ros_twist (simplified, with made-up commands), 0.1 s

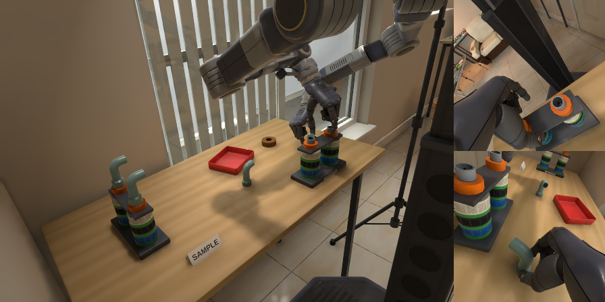R 366 -198 29, -36 6 -93, 17 99 0, 9, tips 16 29 125, 15 61 125, 7 45 63, -10 43 57, -21 41 51. L 244 -87 163, 0 0 -100, 100 -3 0, 41, tips 15 -8 124, 15 -85 125, 6 -44 74, -10 -40 66, -21 -40 59. Base. Camera -208 634 534, 70 -54 -46, -65 -76 -9

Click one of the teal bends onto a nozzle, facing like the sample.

right_twist: {linear: {x: 0.000, y: 0.000, z: 0.000}, angular: {x: 0.00, y: 0.00, z: 0.00}}
right_gripper: {position: 0.000}
right_thumb: {thumb_x: 0.000, thumb_y: 0.000, thumb_z: 0.000}
right_index: {index_x: 0.000, index_y: 0.000, index_z: 0.000}
right_middle: {middle_x: 0.000, middle_y: 0.000, middle_z: 0.000}
right_ring: {ring_x: 0.000, ring_y: 0.000, ring_z: 0.000}
right_little: {little_x: 0.000, little_y: 0.000, little_z: 0.000}
left_twist: {linear: {x: -0.009, y: -0.033, z: 0.020}, angular: {x: 0.01, y: 0.01, z: 0.41}}
left_gripper: {position: 0.028}
left_thumb: {thumb_x: -0.010, thumb_y: 0.106, thumb_z: 0.010}
left_index: {index_x: -0.010, index_y: -0.105, index_z: 0.010}
left_middle: {middle_x: 0.000, middle_y: 0.000, middle_z: 0.030}
left_ring: {ring_x: 0.000, ring_y: 0.000, ring_z: 0.020}
left_little: {little_x: 0.000, little_y: 0.010, little_z: 0.010}
cmd_vel: {linear: {x: 0.000, y: 0.000}, angular: {z: 0.00}}
